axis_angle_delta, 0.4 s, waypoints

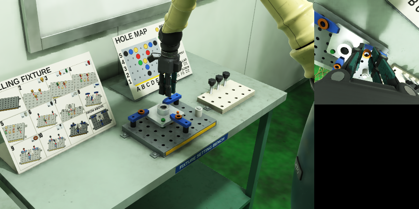R 551 -622 118, 1 1 -100, -42 -91 -1, 22. Camera 488 776 913, 6 -85 -53, -100 -9 3

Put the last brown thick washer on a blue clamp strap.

position: -1.2 -1.8 -2.4; rotation: -0.95 0.24 -0.17 0.5; gripper: 0.0
